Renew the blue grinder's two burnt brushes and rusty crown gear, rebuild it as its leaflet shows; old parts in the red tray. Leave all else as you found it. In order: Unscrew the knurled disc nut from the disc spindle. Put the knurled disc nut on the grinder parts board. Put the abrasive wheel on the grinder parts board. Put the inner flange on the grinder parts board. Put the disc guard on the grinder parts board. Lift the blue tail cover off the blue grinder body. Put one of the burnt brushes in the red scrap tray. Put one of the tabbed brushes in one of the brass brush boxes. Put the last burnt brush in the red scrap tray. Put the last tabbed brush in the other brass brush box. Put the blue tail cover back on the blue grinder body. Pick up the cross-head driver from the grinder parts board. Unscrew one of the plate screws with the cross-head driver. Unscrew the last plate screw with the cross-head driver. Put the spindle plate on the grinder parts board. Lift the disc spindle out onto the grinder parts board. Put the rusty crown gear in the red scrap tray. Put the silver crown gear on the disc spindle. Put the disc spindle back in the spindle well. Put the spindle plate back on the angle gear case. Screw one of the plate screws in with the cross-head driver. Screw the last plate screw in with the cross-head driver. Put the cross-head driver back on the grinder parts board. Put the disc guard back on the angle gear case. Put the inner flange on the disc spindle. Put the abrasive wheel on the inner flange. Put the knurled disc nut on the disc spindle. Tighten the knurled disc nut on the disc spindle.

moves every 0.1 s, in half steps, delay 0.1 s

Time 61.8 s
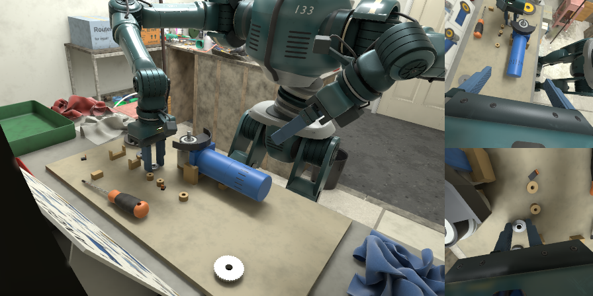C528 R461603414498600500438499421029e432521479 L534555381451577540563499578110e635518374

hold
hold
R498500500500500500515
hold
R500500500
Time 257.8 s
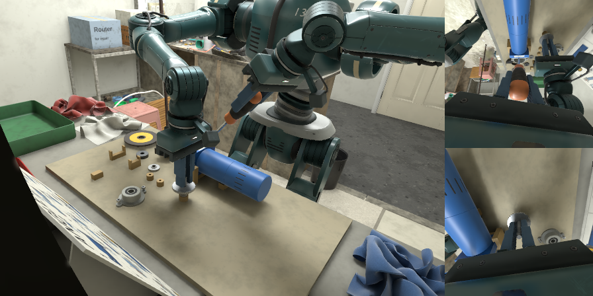C528 R483593385498600500438499421011e452528453 L511552397451578539424484437029e611511365

hold
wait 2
L498510500
R500498500 L498520502500498500500
R500486500 L500516502
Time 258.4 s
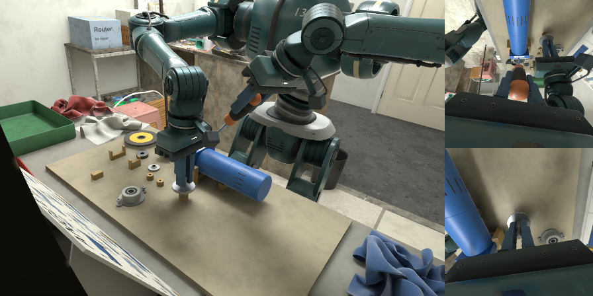C528 R483593385498600501438499421011e452528453 L511555397451578539425484436029e611511365

R500472500
R500464500
R498462500500498500500 L500502500
R499458508500486500500
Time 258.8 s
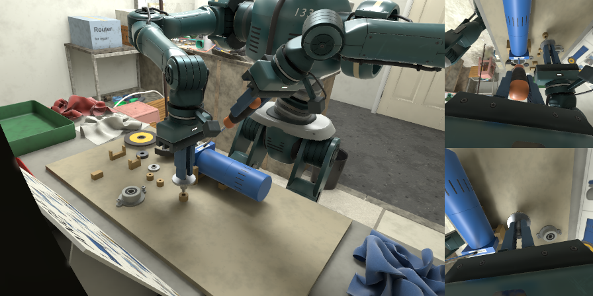C528 R483586385498600500439499421011e451524453 L511555397450577539425483436029e612512365

R501452520500474500500
R500450542502468500500
R499450563502468500500
R501456577500468500500
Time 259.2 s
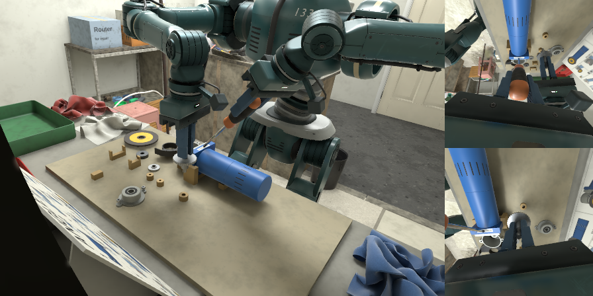C528 R483576394498600500458499409011e445519459 L511555397450577539425484436029e612512365

R502466585500468500500
R501480589502468498500
R499492585502468500500
R498510565502468500500
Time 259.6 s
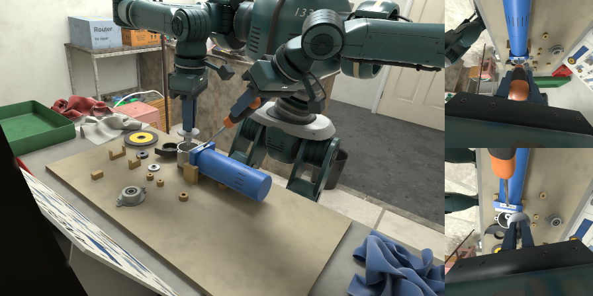C528 R483571410498600499478499403011e438517469 L511555397450577539425483436029e612512365

R498524543502470500500
R499530520502480500500
R501528506
R502526502
